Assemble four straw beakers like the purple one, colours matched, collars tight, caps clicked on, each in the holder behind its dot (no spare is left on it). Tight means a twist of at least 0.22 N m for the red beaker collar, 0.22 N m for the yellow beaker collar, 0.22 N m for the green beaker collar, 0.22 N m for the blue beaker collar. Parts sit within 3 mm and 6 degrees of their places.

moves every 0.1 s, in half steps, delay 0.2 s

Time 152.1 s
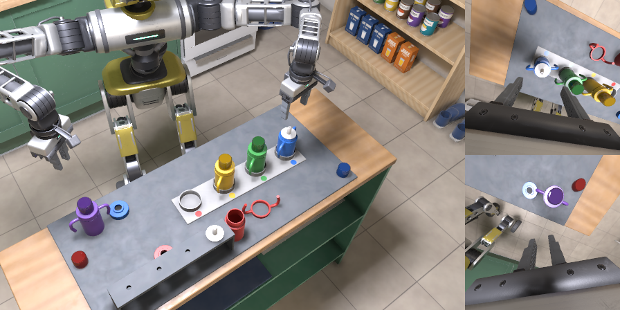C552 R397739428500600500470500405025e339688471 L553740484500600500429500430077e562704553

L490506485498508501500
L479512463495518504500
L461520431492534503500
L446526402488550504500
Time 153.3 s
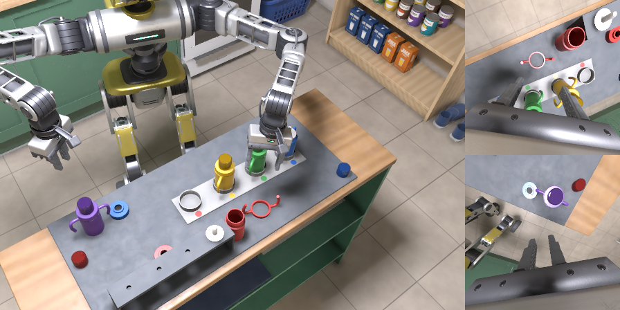C552 R397739428500600500470500405025e339688471 L527753437489598483401490506074e548709516

L448524408481544495500
L465518436485532494500
L483516465489516496500
L496516488
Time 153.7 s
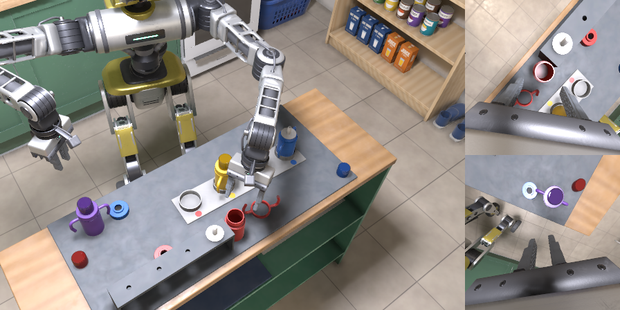C552 R397739428500600500470500405025e339688471 L514760414483595474411496546074e530713500

L502514496
L502510499500500500500
hold
L500502500
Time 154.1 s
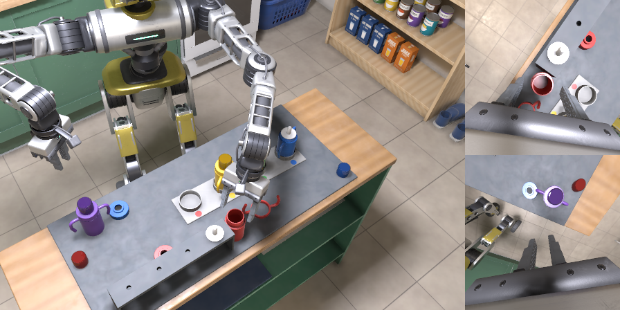C552 R397739428500600500470500405025e339688471 L512763409483594471414500552074e526715497

hold
hold
L497508500
L496522501
L497540500
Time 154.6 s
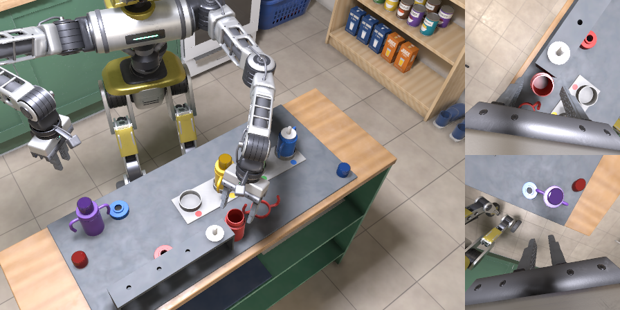C552 R397739428500600500470500405025e339688471 L512764409482594471415500552074e525715497

L500550500
L500548500
L500534500500500500460
L500518500500500500460
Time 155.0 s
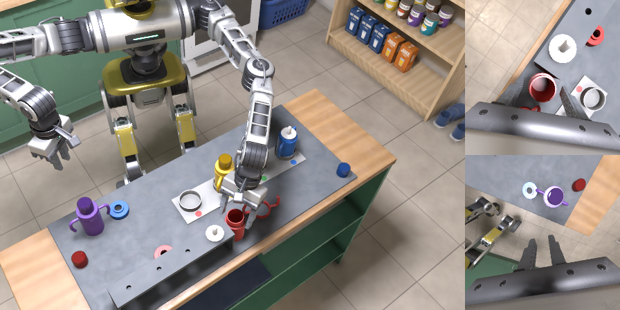C552 R397739428500600500470500405025e339688471 L511773409482594471415500552074e525719497

L500506500500500500460
L500506500500500500490
L500506500500500500490
L500506500500500500490
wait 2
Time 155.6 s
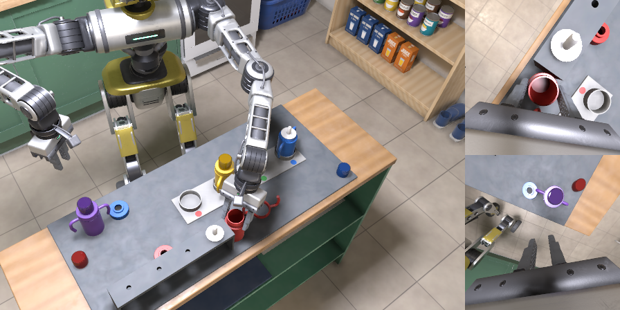C552 R397739428500600500470500405025e339688471 L511776409482594471415500552056e525721497

hold
L504502502
L507494505
L508472504
L503444500
L498416501
L498400501
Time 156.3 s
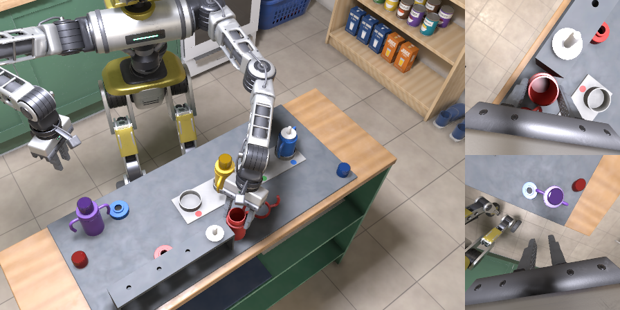C552 R397739428500600500470500405025e339688471 L512774409482594471415500552056e526720498

L500400500
L498416501
L485446510
L469474522
